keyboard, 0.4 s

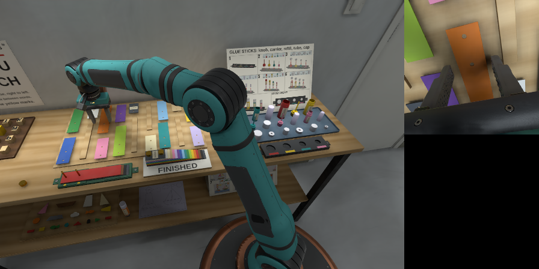R -414 623 700, 0 100 0, -98 0 -18, 54. Camera 1448, 2 71 71, 100 -2 0

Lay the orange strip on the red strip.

> w1
